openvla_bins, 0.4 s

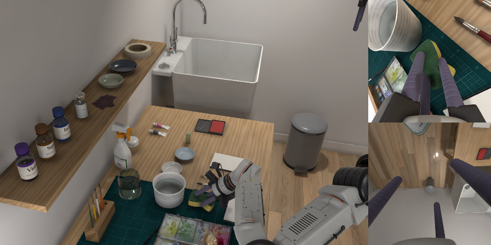R 699 -373 1390, -2 82 57, -85 28 -44, 116. L 69 294 1409, -61 48 63, 68 -10 73, 36. Camera 1075, 2 -82 -57

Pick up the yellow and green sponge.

128 128 128 128 128 128 255 128 113 118 128 128 128 75
